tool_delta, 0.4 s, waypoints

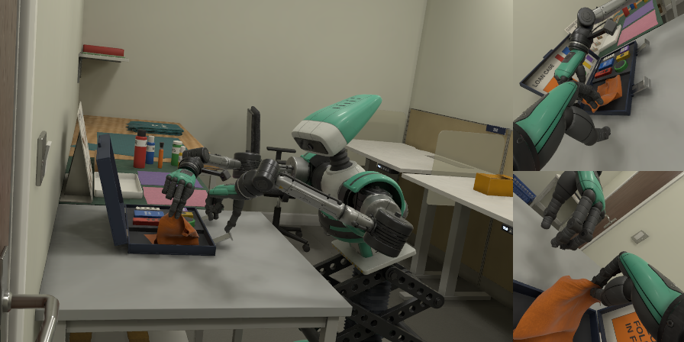R -169 426 1475, -24 86 -44, 6 -44 -90, 0, tips 15 36 125, 24 47 125, 7 48 126, -10 43 56, -22 42 51. L -44 424 1444, -19 96 19, 69 27 -67, 44, tips 15 -17 124, 24 -76 125, 6 -76 125, -10 -40 66, -22 -39 59. Base. Camera 541, 2 19 98, 99 -12 0

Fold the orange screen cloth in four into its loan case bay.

R511518516494500501500t502517494i497493497m499493496r500500500l500500500 L500500500500500500501t500500500i500500500m500499500r500500500l501500499 B500500500
